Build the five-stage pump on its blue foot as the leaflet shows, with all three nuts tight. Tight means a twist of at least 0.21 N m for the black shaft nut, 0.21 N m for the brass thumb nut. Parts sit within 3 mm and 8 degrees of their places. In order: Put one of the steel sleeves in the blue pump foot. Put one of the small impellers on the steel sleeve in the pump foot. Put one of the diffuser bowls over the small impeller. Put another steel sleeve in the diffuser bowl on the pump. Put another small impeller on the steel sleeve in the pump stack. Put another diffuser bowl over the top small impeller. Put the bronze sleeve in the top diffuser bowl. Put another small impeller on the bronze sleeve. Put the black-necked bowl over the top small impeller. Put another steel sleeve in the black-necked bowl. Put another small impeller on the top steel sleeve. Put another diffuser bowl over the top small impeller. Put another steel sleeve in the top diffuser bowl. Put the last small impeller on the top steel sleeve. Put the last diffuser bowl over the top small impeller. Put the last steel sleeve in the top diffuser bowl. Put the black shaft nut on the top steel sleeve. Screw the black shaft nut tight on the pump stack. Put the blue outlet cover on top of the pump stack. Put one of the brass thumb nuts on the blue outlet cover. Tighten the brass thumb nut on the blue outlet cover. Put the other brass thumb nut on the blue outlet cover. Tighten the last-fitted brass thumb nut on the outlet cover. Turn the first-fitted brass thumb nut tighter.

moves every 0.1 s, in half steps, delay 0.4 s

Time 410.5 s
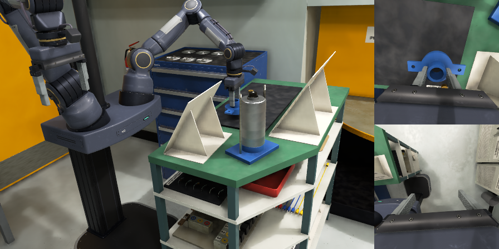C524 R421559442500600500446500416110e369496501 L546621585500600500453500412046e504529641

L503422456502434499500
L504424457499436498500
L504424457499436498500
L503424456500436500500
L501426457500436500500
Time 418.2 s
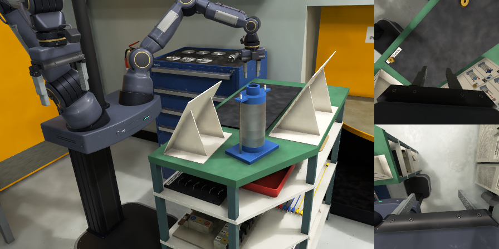C524 R421559442500600500446500416110e370496500 L570608618500600500598500517048e500523640

L515536604500514500500
L515538604500514500500
L513546598502514499500
L514552590502512499500e513564532
L511550571
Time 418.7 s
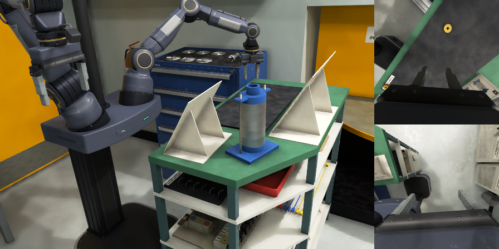C524 R421559442500600500446500416110e370496500 L575619648499600499600501503048e502532648

L508546554
L503530528
L499518517
hold
L498500501
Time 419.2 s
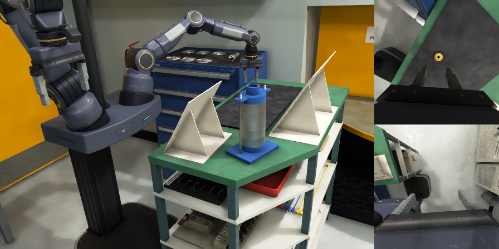C524 R421559442500600500446500416110e370496500 L579631666499600500600501497048e506547655

hold
hold
hold
hold
hold
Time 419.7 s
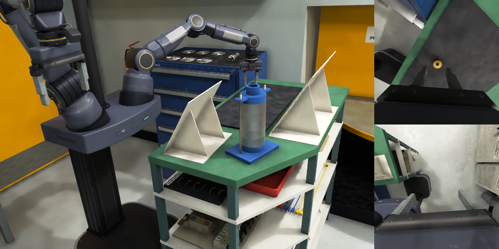C524 R421559442500600500446500416110e370496500 L579634668499600500600501497048e506549656

L498496497
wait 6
L498520504499500498500
L499544506
L499556506
L499546503
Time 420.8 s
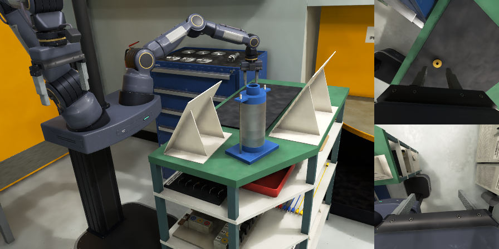C524 R421559442500600500446500416110e370496500 L579634668499600500600501497048e506549656

L498528501
hold
L497498499
L497496499500500500460
L497498499500500500460
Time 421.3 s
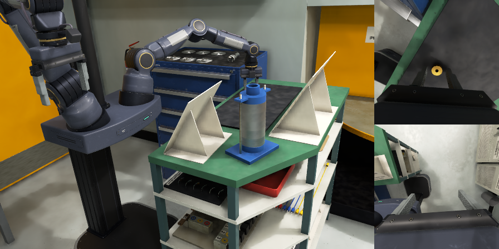C524 R421559442500600500446500416110e370496500 L579645669500600500600500497048e508555656

L497498499500500500460
hold
hold
L497498499500500500462
hold
hold
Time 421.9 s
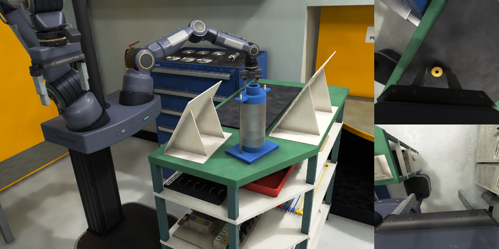C524 R421559442500600500446500416110e370496500 L579645669500600500600500497045e508555656

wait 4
L499472498
L497444495500498500500
L495418480501490497500
L487414461500478500500
L482422436500458500500
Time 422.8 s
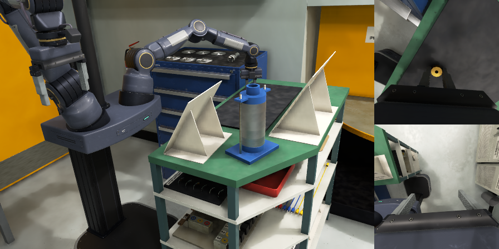C524 R421559442500600500446500416110e370496500 L579645669500600500600500497027e508555656

L476442416500442500500
L474450401500434500500
L471454400498434501500e483440466
L470454399498434501500e482446464
L472454397500432500500
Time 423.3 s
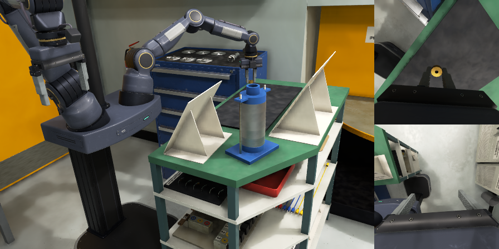C524 R421559442500600500446500416110e370496500 L577626659501600500598499519027e503537651

L473456399500432500500
L474454396500432500500
L473456399498434501500
L472456397498432501500
L471458400500432500500
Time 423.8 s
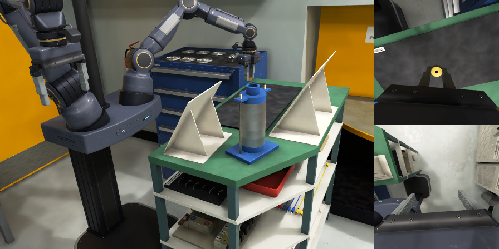C524 R421559442500600500446500416110e370496500 L570615633501600501570499571027e498522640

L473456399500432500500
L472454397500432500500
L473456399500434500500
L473456399500434500500e497488464
L472456397498432501500
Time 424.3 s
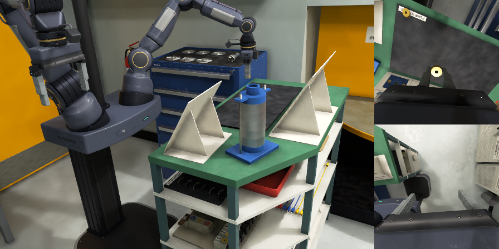C524 R421559442500600500446500416110e370496500 L563604606500600501517499598027e495513629

L472456397498432501500
L473456399500434500500
L473456399499432498500
L473458399499432498500
L473462399500432500500
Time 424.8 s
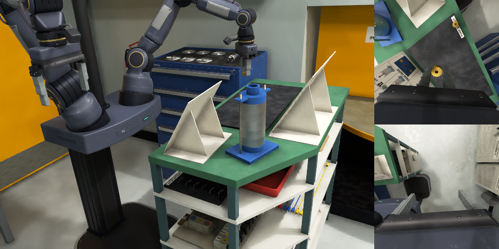C524 R421559442500600500446500416110e370496501 L556592579499600501459499591027e494509618

L473466399500432500500
L472474397498434501500
L471482396497434499500
L470490391499432498500e507516428
L472498395500432500500
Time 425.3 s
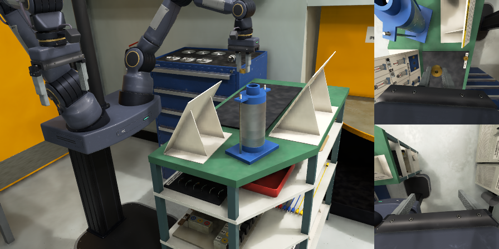C524 R421559441500600500446500416110e369496501 L549581550499600501411499545027e494509604

L472504395500434500500
L472508397499436498500
L477508413499446498500
L482504433499456498500
L488502458500472500500
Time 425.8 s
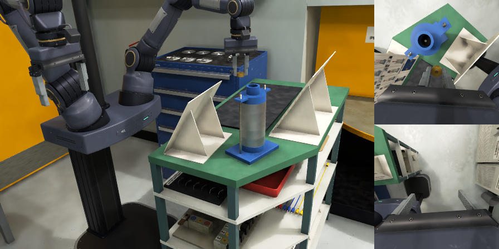C524 R421559441500600500446500416110e369496501 L543579525499600500400499493027e495513584

L492500476500484500500
L497498492497492499500
hold
hold
hold
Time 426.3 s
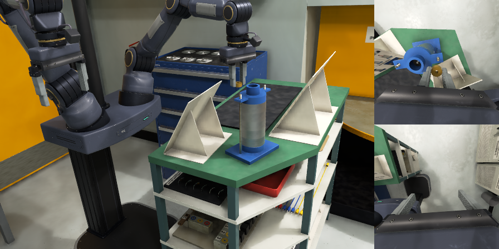C524 R421559441500600500446500416110e369496501 L538581506500600500410500456027e493518570

hold
hold
L499500506
L500502507
hold
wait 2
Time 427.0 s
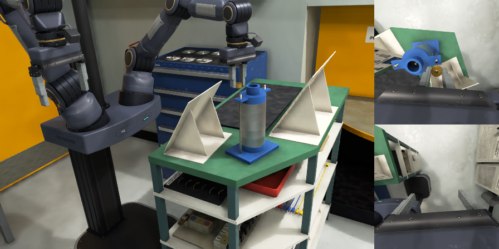C524 R421559441500600500446500416110e369496501 L538581505500600499412500453027e493518571

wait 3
L505510492
L510520482503500501500
L509526485
L505524492
L499522503
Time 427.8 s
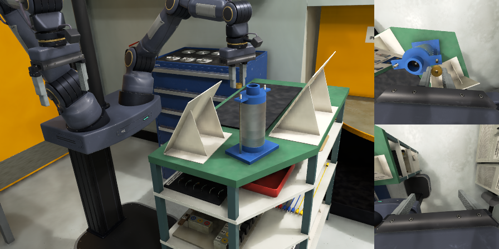C524 R421559441500600500446500416110e369496501 L538582505500600499412500453027e493519570

L498520504497508499500
L499512503497548499500
L499504503500592500500
L499500503500616500500
L498500504500620500500
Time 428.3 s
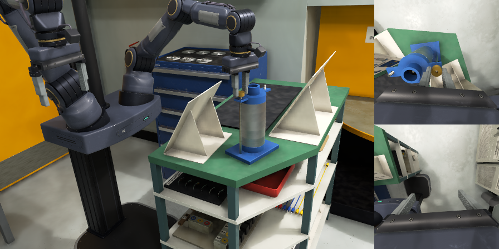C524 R421559441500600500446500416110e369496501 L539588503500600500411500455027e495522567

L498500504500622500500
L497500502500618500500
L497500502500620500500
L498500504500618500500
L498500504500620500500
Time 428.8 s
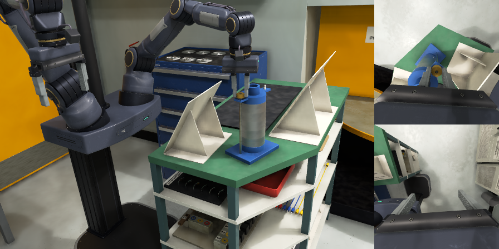C524 R421559441500600500446500416110e369496501 L540589503500600500411500546027e498523569

L498500504502620499500
L498500504502620499500e519516507
L498500504500620500500
L498500504501620502500
L498500504503622501500
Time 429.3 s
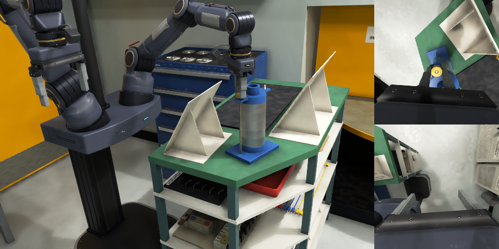C524 R421559441500600500446500416110e369496501 L540589503501600500498500600027e501525571

L498500504501622502500
L499500506500620500500
L499500506500618500500
L499500506502620499500e515518505
L499500506502620499500
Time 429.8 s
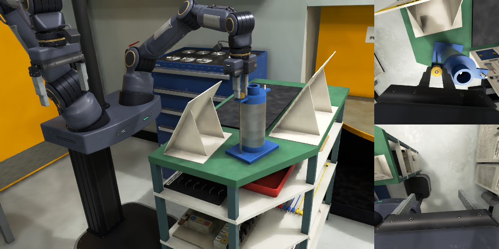C524 R421559441500600500446500416110e369496501 L540589503500600499592500540027e505529573

L499500506500618500500
L499500506500620500500
L499500506500618500500
L500500504500622500500
L499500503502622499500e510520501
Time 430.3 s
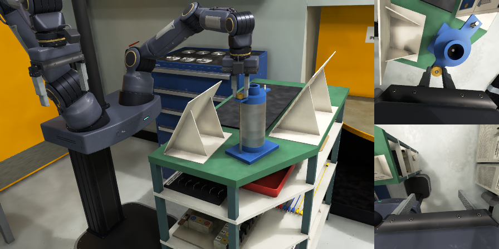C524 R421559441500600500446500416110e369496501 L540589503500600499585500447027e508532575

L499500503500620500500
L499500503500620500500
L499500503500620500500
L499500503500612500500
L499500503500572500500
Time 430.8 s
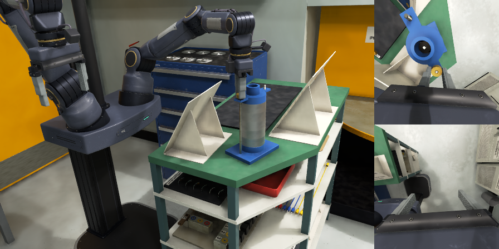C524 R421559441500600500446500416110e369496501 L539589503499600500494500400027e510535575

hold
hold
hold
L499500503500498500510
L499500503500486500508
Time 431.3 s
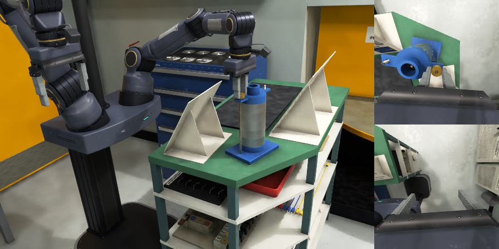C524 R421559441500600500446500416110e369496501 L540589503499600500428500431027e511537575

L499500503500448500500
L499500503500410500500e497496502
L499500503500388500500
L498498501499384498500
L497498502499384498500
L498498504500384500500e493492497
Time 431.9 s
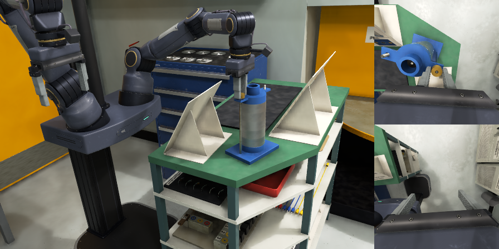C524 R421559441500600500446500416110e369496501 L540589503499600500456500410037e511536575

L499498503500382500500
L499498503500382500500
L499498503500380500500
L499498503500382500500e492494495
L499498503500382500500
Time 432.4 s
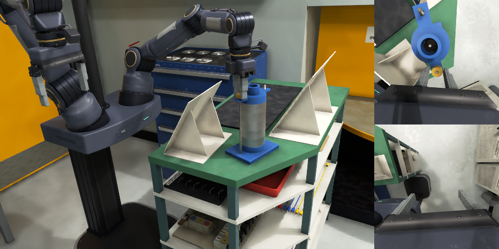C524 R421559441500600500446500416110e369496501 L540589503500600500554500416035e509533575

L499498503500382500500
L498498501500384500500
L498498501500382500500
L499498503499382498500
L499498503499382498500e492492495
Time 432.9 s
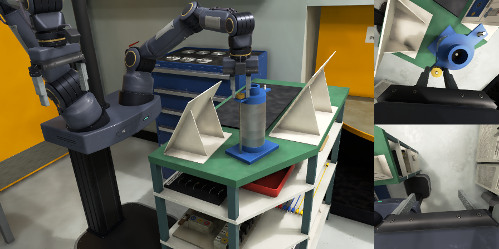C524 R421559441500600500446500416110e369496501 L540589503500600500599500516035e506530574

L498500504500384500500
L498500504498384501500
L499498503498382501500
L499498503500382500500
L498498501500384500500
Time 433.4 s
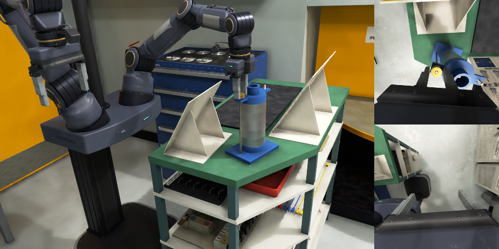C524 R421559441500600500446500416110e369496501 L540589503501600500545499589035e503527572

L499498503500386500500
L498498504500384500500e491496494
L498498504499384498500
L499498503499384498500
L499498503500384500500
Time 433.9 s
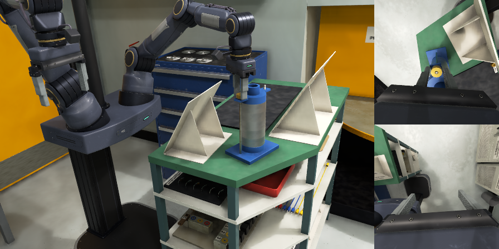C524 R421559441500600500446500416110e369496501 L540589503500600501445499584035e499525570

L499500503500382500500
L498500501500388500465
L498498501500426500500
L499498503500474500500
L498498504500538500500e510504508
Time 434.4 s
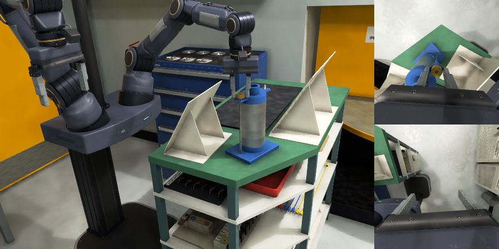C524 R421559441500600500446500416110e369496501 L540589503500600501400500494035e496523567

L499500506500588500500
L498500504498614501500
L498500504500620500500
L498500504500624500500
L498500504501622502500
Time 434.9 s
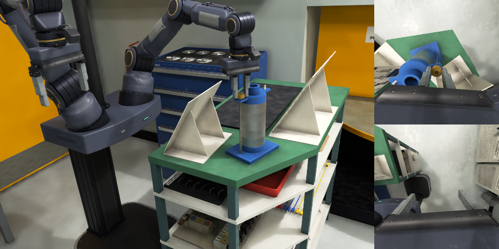C524 R421559441500600500446500416110e369496501 L540589503500600501400500502027e496523568

L498500504501618502500
L498500504500618500500e519514512
L498500504501620502500
L498500504501620502500
L498500504501620502500
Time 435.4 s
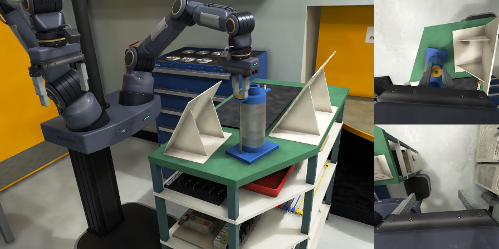C524 R421559441500600500446500416110e369496501 L540589503501600500446500584027e499524570

L498500504500620500500
L498500504500620500500
L498500504500620500500
L498500504501618502500e518520506
L498500504503620501500
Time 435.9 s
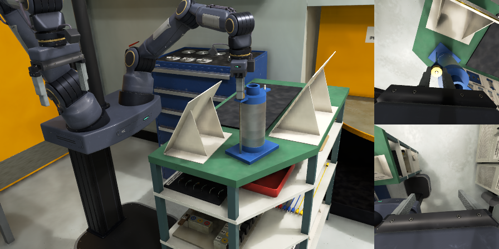C524 R421559441500600500446500416110e369496501 L540589503501600500547500588026e503527573

L498500504500622500500
L498500504500618500500
L498500504500620500500
L498500504500622500500
L498500504500622500500e513518502
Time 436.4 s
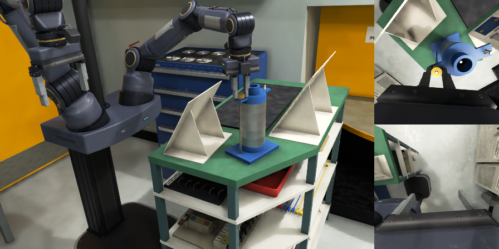C524 R421559441500600500446500416110e369496501 L540590503500600500600500500026e506530574

L498500504500618500500
L498500504500620500500
L498500504500620500500
L498500504500620500500
L498500504500622500500e512518500
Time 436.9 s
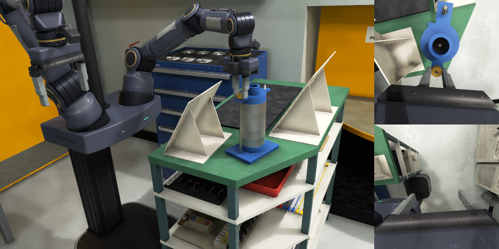C524 R421559441500600500446500416110e369496501 L540590503500600500538500408026e509533575

L498500504500620500500
L498500504500614500500
L498500504500572500500
hold
hold
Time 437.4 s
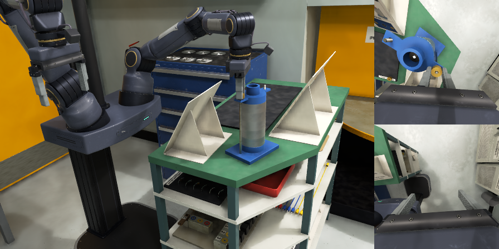C524 R421559441500600500446500416110e369496501 L540590503500600500446500416026e511537576

hold
L498498504500496500510
L498498504500486500509
L498498504500448500500
L498498504500406500500e497498495
L499498503500384500500
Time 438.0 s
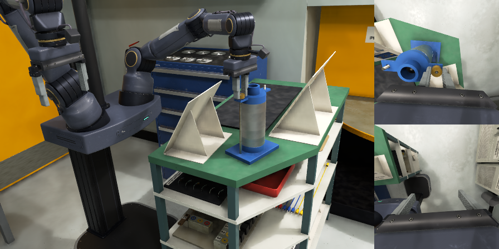C524 R421559441500600500446500416110e369496501 L540590503500600500422500437026e512537576

L499500503500380500500
L498498501500382500500
L498498501500382500500
L499498503500380500500
L499498503500382500500e493492497
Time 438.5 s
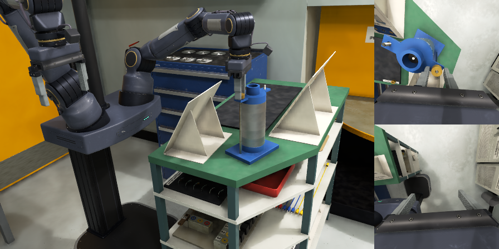C524 R421559441500600500446500416110e369496501 L540590503500600500478500402035e510535576

L499498503500382500500
L499500503500384500500
L499498503499382498500
L498498501499382498500e493492497
L498498504500382500500
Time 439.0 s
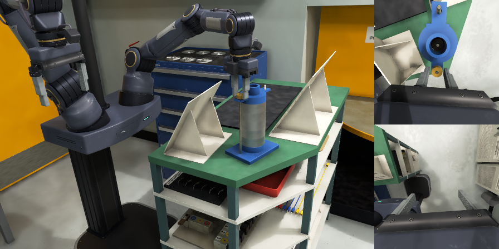C524 R421559441500600500446500416110e369496501 L539590503500600500574500433035e508532575

L499500503498382501500
L499498503500382500500
L499498503500380500500
L498498504500382500500
L499498503500382500500
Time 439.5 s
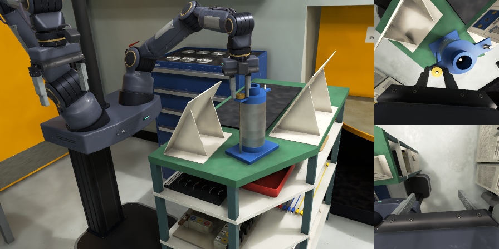C524 R421559441500600500446500416110e369496501 L540590503500600500595500532035e505529574

L498498501500382500500e490496492
L499498503499382498500
L499498503499382498500
L499498503500382500500
L499500503498380501500
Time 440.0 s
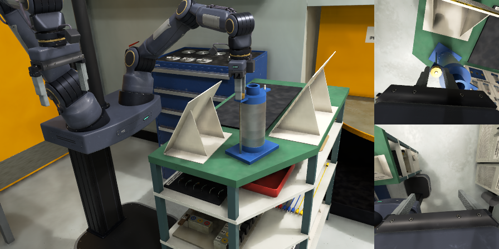C524 R421559441500600500446500416110e369496501 L540590503500600501508499600035e502526571

L499500503500384500500
L498498504500380500500e490496492
L497498502499382498500
L499498503499382498500
L499498503500390500465
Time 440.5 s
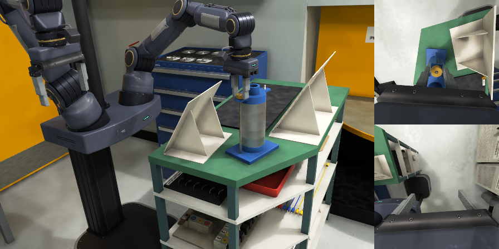C524 R421559441500600500446500416110e369496501 L540590503500600501417499555035e498524569

L499498503500426500500
L499498503500474500500
L499498503500538500500
L499498503500590500500
L499498503500616500500
